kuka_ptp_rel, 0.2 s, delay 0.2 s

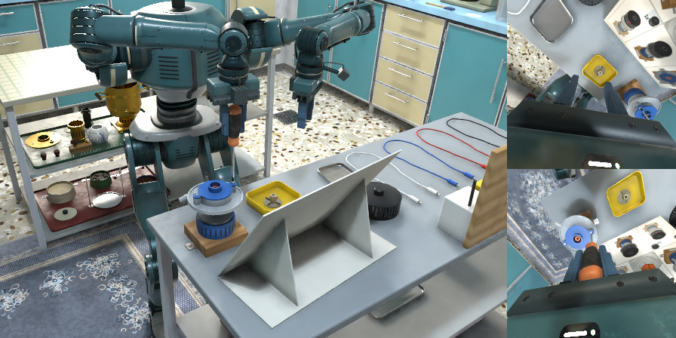R joints 118 12 -104 84 -62 87 67, 455 -4 296, 1 -1 -100, -1 100 -1, 29. L joints 116 56 -104 117 -73 90 -76, 391 224 252, 0 -1 -100, 70 -72 1, 47. Torso joints 397. Base. Camera 1437 -393 822, -78 35 -51, 40 92 2

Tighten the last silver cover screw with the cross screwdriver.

R: PTP_REL {A1 2.44, A2 -1.00, A3 -3.50, A4 -0.37, A5 3.01, A6 -2.18, A7 22.30}
R: GRIP(0.0)
L: PTP_REL {A1 0.02, A2 -0.04, A3 0.02, A4 -0.07, A5 0.04, A6 0.04, A7 -0.02}
